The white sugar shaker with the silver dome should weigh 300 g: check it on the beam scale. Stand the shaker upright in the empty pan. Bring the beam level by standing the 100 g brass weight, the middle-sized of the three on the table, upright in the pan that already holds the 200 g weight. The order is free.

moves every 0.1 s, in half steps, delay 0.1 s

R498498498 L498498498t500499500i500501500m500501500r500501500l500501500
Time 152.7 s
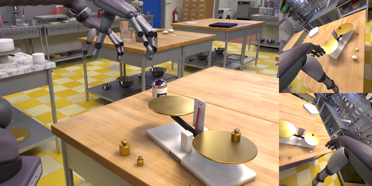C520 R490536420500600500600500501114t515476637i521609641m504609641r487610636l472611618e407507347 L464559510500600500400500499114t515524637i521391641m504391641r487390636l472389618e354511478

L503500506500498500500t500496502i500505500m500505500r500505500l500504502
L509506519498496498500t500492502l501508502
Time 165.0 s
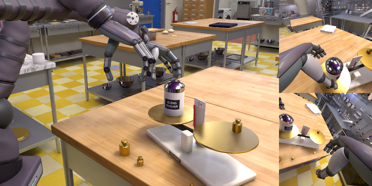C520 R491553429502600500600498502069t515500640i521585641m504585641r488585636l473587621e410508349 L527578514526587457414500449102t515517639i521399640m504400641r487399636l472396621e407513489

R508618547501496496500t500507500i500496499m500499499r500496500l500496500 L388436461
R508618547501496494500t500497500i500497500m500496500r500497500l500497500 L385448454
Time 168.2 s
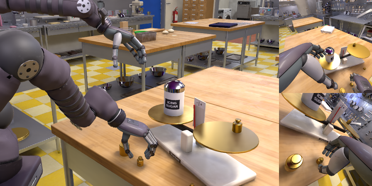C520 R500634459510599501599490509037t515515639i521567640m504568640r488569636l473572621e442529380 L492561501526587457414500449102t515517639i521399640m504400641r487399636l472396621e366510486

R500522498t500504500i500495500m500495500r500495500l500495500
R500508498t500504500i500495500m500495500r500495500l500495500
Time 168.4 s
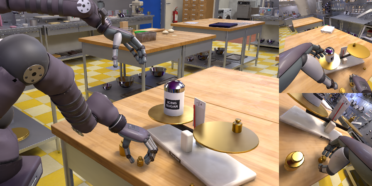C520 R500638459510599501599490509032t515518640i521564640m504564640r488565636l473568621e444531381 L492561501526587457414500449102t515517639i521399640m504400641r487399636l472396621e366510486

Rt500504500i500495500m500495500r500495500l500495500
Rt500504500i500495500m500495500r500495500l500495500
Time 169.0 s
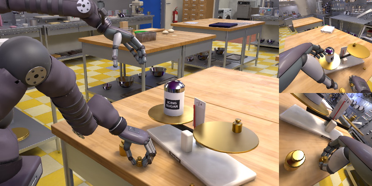C520 R500639459510599501599490509018t515523640i521556641m504555641r488556636l473558621e444532382 L492561501526587457414500449102t515517639i521399640m504400641r487399636l472396621e366510486

Rt500510498i500495498m500500499
R498496498t500509498i500495498
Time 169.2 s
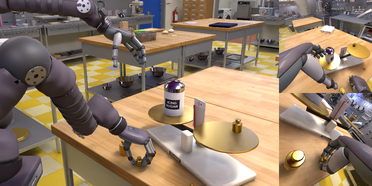C520 R500639459510599501599490509018t515522640i521557641m504554641r488552636l473555621e444532382 L492561501526587457414500449102t515517639i521399640m504400641r487399636l472396621e366510486

R500482498t500509498m500498499
R502462498i499495498m500497498
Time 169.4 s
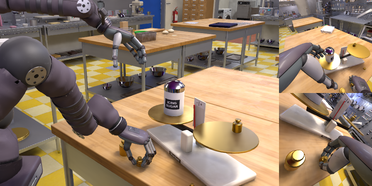C520 R500639459510599501599490509016t515525639i522556641m504556641r488551636l473553621e444532382 L492561501526587457414500449102t515517639i521399640m504400641r487399636l472396621e366510486

R513432492t501509498i499494498m500496498r500499500l500499500
R526408486
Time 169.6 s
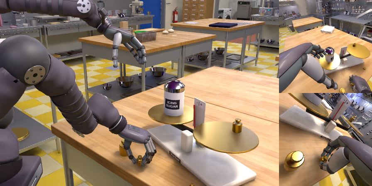C520 R500637459510599501599490509016t515525639i521556641m504556640r488551636l473553621e443531381 L492561501526587457414500449102t515517639i521399640m504400641r487399636l472396621e366510486

R547392476t501510498i499493498
R562388472t500512498i499492498m501496499
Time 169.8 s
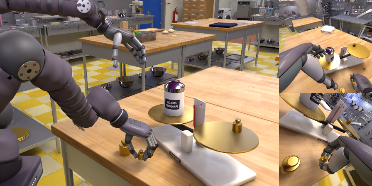C520 R502630458510599501599490509016t516525639i521556641m504556640r488550636l473553621e441528379 L492561501526587457414500449102t515517639i521399640m504400641r487399636l472396621e366510486

R578392467t500513497i499492497
R588398467t500512497m500495498
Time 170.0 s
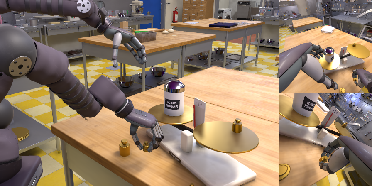C520 R507621456510599501599490509015t516525639i521556641m504556640r488550636l473552621e440525375 L492561501526587457414500449102t515517639i521399640m504400641r487399636l472396621e366510486

R600408465
R608416464
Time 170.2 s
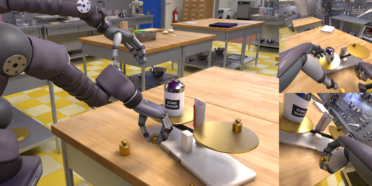C520 R515612453510599501599490509015t515525640i521556641m504556641r488550636l473552621e439524372 L492561501526587457414500449102t515517639i521399640m504400641r487399636l472396621e366510486

R614428463e535530490
R618438465500498498500
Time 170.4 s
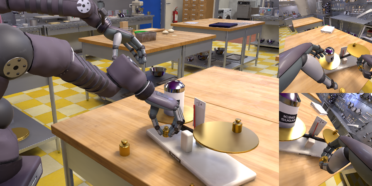C520 R524604450510599501599490509015t515525640i521555641m503555640r488550636l473552621e441525371 L492561501526587457414500449102t515517639i521399640m504400641r487399636l472396621e366510486

R622450466
R622460466
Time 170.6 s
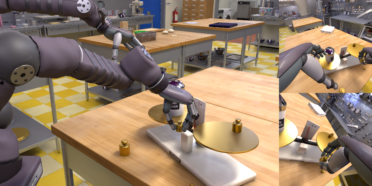C520 R534599447510600501599490509015t515525640i521555641m503555640r488550636l473552621e444529371 L492561501526587457414500449102t515517639i521399640m504400641r487399636l472396621e366510486

R607474470
R587488476
